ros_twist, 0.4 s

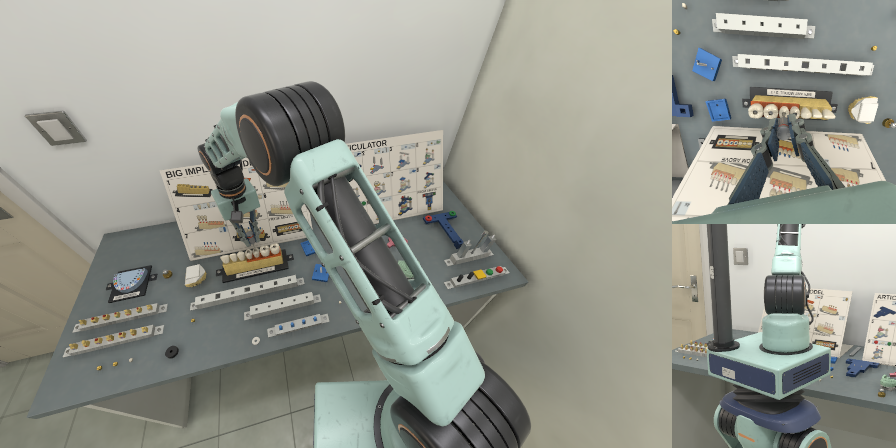R 498 370 137, 0 0 -100, -53 85 0, 16. Base. Camera -1 133 741, 67 -2 -74, -3 -100 0

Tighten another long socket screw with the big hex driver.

twist: {linear: {x: -0.002, y: 0.001, z: 0.001}, angular: {x: 0.01, y: 0.01, z: 2.02}}
gripper: {position: 0.000}
cmd_vel: {linear: {x: 0.000, y: 0.000}, angular: {z: 0.000}}
